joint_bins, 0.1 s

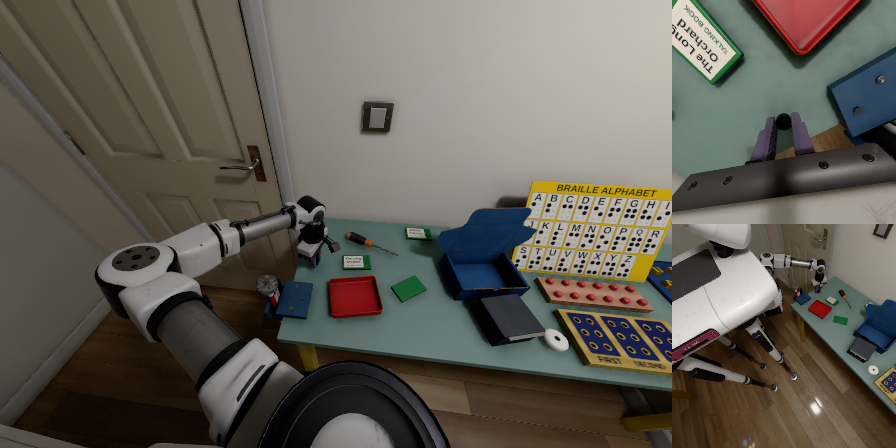R joints -72 94 105 108 -90 -75 -110, 684 160 36, -1 0 -100, -96 27 1, 21. Torso joints 639. Base. Camera 251 14 654, 70 12 -70, 17 -99 0

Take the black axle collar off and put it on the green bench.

128 125 129 127 131 129 128 40 128 128 128 128
